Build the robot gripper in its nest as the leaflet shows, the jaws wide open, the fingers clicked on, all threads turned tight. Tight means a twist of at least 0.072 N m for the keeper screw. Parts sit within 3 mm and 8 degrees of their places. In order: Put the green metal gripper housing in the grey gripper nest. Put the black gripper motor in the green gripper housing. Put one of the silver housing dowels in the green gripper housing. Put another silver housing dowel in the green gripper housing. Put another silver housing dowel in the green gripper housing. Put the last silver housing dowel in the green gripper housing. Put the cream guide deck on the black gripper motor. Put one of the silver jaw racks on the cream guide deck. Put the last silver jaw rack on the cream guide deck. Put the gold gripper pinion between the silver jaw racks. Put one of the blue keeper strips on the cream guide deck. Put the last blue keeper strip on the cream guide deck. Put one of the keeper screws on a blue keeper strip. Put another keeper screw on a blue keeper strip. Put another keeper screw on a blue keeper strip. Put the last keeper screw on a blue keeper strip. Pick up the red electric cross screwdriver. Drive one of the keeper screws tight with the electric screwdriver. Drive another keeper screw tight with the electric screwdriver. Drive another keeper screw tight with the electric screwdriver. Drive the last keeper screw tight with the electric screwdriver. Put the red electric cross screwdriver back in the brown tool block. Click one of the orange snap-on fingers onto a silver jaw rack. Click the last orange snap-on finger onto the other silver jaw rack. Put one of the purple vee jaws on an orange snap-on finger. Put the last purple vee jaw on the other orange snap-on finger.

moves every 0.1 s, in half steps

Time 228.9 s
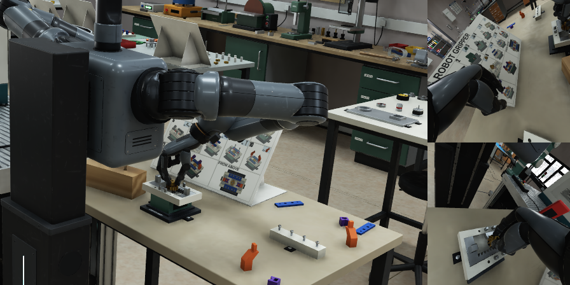C517 R484658675496600498400496500008t517534624i524558625m506558624r486543556e561583615 L457644755500600499400500506019t517471623i525436625m506436625r487459567e360559725

hold
hold
R500502500
R500506500500502500500
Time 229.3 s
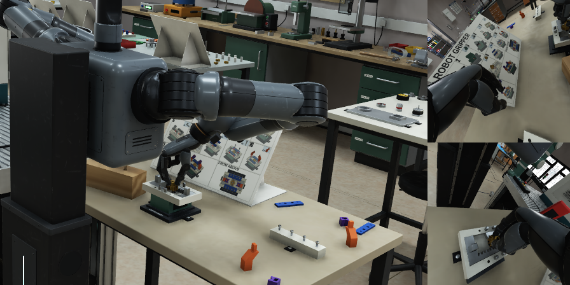C517 R484659675496600498400496498008t517534624i524558625m506559624r486543556e560584615 L457644755500600499400500506019t517471623i525436625m506436625r487459567e360559725

R500510500500504500500
R500510500500504500500
R500506498
R500504498500502500500
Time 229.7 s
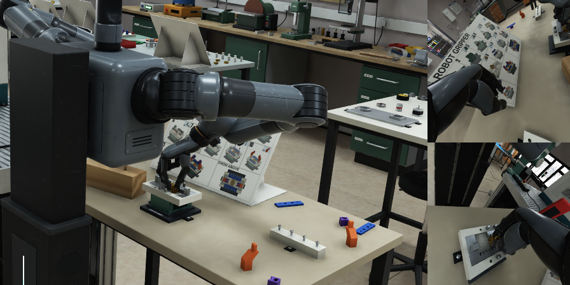C517 R484661675496600498400496501008t517534624i524558625m506559624r486543556e560584615 L457644755500600499400500506019t517471623i525436625m506436625r487459567e360559725

R500502500500504500500
R500504500
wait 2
Rt501509497i500494498m500496498
Rt501500500i500499500m500499500
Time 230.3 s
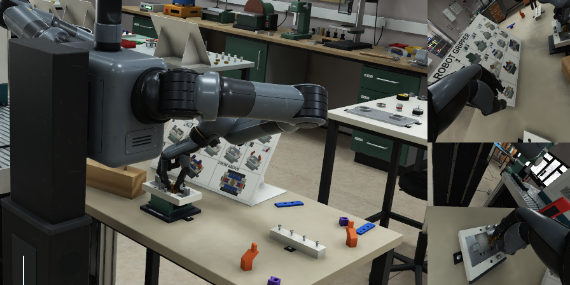C517 R484661675496600498400496503009t517533624i525559626m506559625r486543556e561584615 L457644755500600499400500506019t517471623i525436625m506436625r487459567e360559725

Rt500499500i500501500m500501500
Rt500498500i500502500m500502500
Rt500498500i500502500m500503500
Rt500497500i500503500m500503500
Rt500491500i501510499m500509500r500499504
Rt500488500i501512499m500509500r500499505
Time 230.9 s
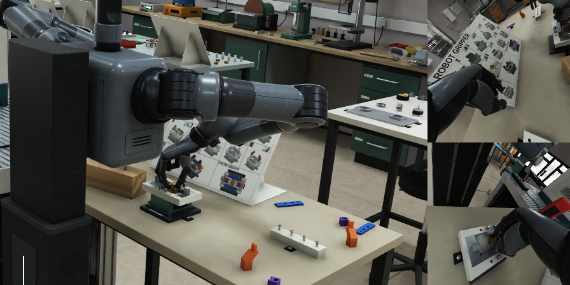C517 R484661675496600498400496502019t517530623i525565625m506566625r487542558e561584615 L457644755500600499400500506019t517471623i525436625m506436625r487459567e360559725

Rt500488500i501510499m500506500r500499505
Rt500490500i500502500m500501500r500499506
Rt500491500r500499505
Rt500491501r500499504
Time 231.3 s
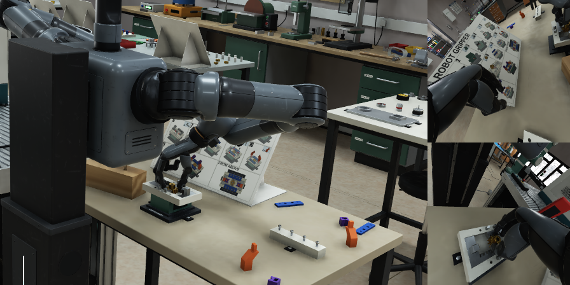C517 R483661675496600498400496502028t517525622i526569625m506569625r487540565e560585615 L457644755500600499400500506019t517471623i525436625m506436625r487459567e360559725

R502498500t500491501r500500502
R502492500
R502482500r500500501
R500474500t500504501
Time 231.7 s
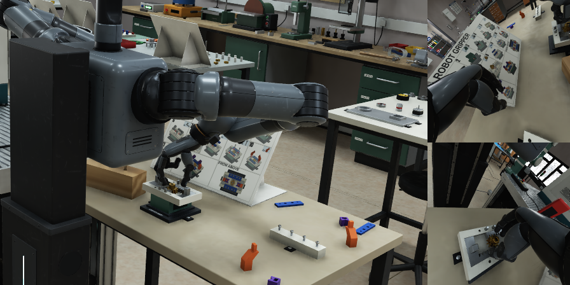C517 R484658675496600498400496503036t517517623i526570625m506569625r487540566e561584614 L457644755500600499400500506019t517471623i525436625m506436625r487459567e360559725

R498470498t500507500
R500470500
R502476500
R500488500
